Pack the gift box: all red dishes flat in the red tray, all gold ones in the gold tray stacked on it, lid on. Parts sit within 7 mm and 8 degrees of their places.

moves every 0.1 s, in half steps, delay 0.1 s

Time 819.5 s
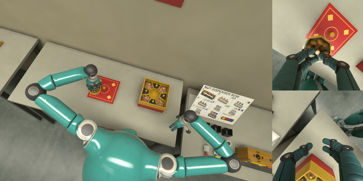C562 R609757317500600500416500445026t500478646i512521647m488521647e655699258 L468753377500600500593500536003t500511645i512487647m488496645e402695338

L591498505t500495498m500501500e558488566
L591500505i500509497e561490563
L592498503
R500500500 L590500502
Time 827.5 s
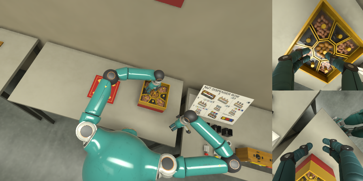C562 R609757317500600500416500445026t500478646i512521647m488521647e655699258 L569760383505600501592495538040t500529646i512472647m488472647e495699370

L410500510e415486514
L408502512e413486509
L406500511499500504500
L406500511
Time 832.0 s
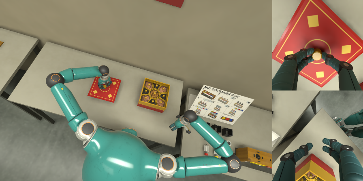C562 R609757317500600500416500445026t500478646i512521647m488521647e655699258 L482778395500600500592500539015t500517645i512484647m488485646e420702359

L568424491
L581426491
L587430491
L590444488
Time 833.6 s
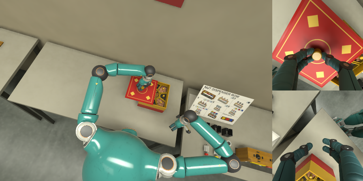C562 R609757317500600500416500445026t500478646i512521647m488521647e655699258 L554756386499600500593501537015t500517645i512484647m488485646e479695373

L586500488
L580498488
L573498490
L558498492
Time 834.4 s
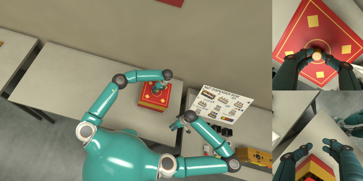C562 R609757317500600500416500445026t500478646i512521647m488521647e655699258 L580756382500600500593500537015t500517645i512484647m488485646e508699364

L500500500
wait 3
L499498502502500501500
L499500504501500503500
L499502504501498504500
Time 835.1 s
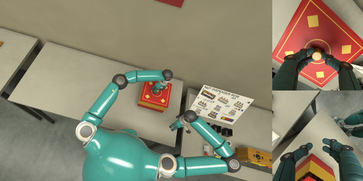C562 R609757317500600500416500445026t500478646i512521647m488521647e655699258 L580757382500600500593500537015t500517645i512484647m488485646e509699364

L498504506503498505500
L498510506
L499514504501500503500
L499518502
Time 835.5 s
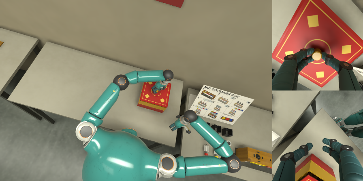C562 R609757317500600500416500445026t500478646i512521647m488521647e655699258 L580759384497600501593503538015t500517645i512484647m488485646e510701363

L500516500
L501512498
L500508500
L500508500
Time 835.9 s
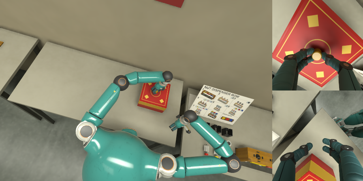C562 R609757317500600500416500445026t500478646i512521647m488521647e655699258 L580762384496600502593503538015t500517645i512484647m488485646e510702363

L500506500
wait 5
Lt500486494i500513495m500511495
Lt500499500i500501500m500501500
Lt500501500i500499500m500499500
Lt500502500i500498500m500498500
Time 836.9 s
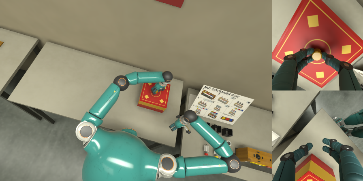C562 R609757317500600500416500445026t500478646i512521647m488521647e655699258 L580762384496600502593503538018t500518645i512482647m488484646e510702363

Lt500503500i500497500m500497500
L500502500t500508500i500492500m500491500
L500494500t500517500i500484499m500480500
L500482500t500517500i500483499m500481500
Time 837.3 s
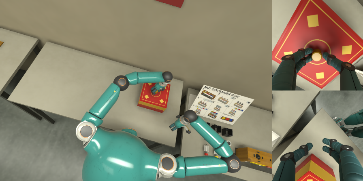C562 R609757317500600500416500445026t500478646i512521647m488521647e655699258 L580762384496600502593503538036t500527645i512474647m488474646e510702363

L498462499i500488500
L493442496m500495500
L479436487
L463442473498500499500e453452510
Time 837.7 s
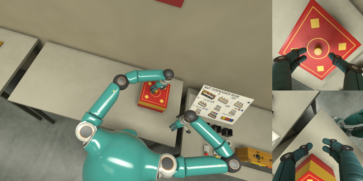C562 R609757317500600500416500445026t500478646i512521647m488521647e655699258 L579753383496600502593503538059t500538645i512462647m488462646e510699363

L440462457499500497500
L423480445499500497500
L415494438
L411496437498500499500
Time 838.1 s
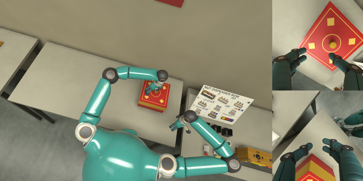C562 R609757317500600500416500445026t500478646i512521647m488521647e655699258 L565746373498600501593502538059t500539645i512462647m488462646e495689367

L410500434496500499500
L408500434496500499500
L412500435
L415500438498500499500e421484497
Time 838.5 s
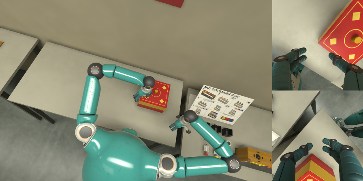C562 R609757317500600500416500445026t500478646i512521647m488521647e655699258 L543746358499600501593501538060t500539645i512462647m488462646e470685370

L429500447e434484491
L442500458498500499500
L466500474
L485500489
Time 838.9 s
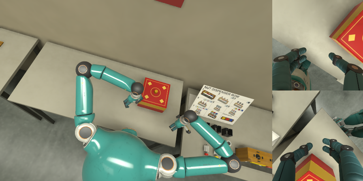C562 R609757317500600500416500445026t500478646i512521647m488521647e655699258 L531746349500600501593499538060t500539645i512462647m488462646e460683369

L495500496
hold
hold
hold
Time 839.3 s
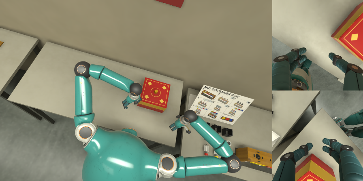C562 R609757317500600500416500445026t500478646i512521647m488521647e655699258 L530746348500600500593500538060t500539645i512462647m488462646e459682368

hold
hold
hold
hold
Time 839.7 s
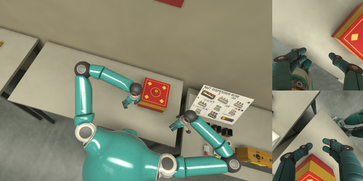C562 R609757317500600500416500445026t500478646i512521647m488521647e655699258 L530746348500600500593500538060t500539645i512462647m488462646e459682368

hold
hold
hold
hold
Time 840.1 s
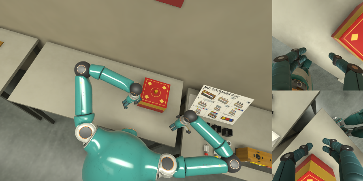C562 R609757317500600500416500445026t500478646i512521647m488521647e655699258 L530746348500600500593500538060t500539645i512462647m488462646e459682368

done
